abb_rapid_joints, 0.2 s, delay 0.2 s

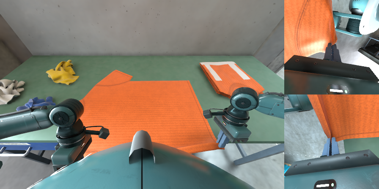R joints 70 77 -93 126 88 -87 -41, 260 -317 849, -33 0 -94, 94 -1 -33, 4. L joints 48 58 -71 141 95 -101 -8, 157 194 888, -53 0 -85, -85 0 53, 3. Torso joints 386. Base. Head 0 48. Camera 108 0 1312, 67 0 -74, 0 -100 0
T_ROB_R: MoveAbsJ [70.5,77.4,-93.2,125.6,88.1,-87.4,-41.0], vmax, fine, tool0;
T_ROB_R: g_MoveTo 3.8;
T_ROB_L: MoveAbsJ [48.5,58.4,-71.1,141.2,95.4,-100.8,-7.8], vmax, fine, tool0;
T_ROB_L: g_MoveTo 3.4;
Set_torso [385.5];
Set_base [0.0,0.0,0.0];
Set_head [-0.1,48.0];

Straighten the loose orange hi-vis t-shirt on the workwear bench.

T_ROB_R: MoveAbsJ [76.7,74.1,-95.2,120.9,94.6,-92.2,-42.5], vmax, fine, tool0;
T_ROB_R: g_MoveTo 0.0;
T_ROB_L: MoveAbsJ [59.7,56.4,-69.6,136.1,107.3,-104.5,-8.1], vmax, fine, tool0;
T_ROB_L: g_MoveTo 0.5;
Set_torso [383.4];
Set_base [-0.1,0.0,0.0];
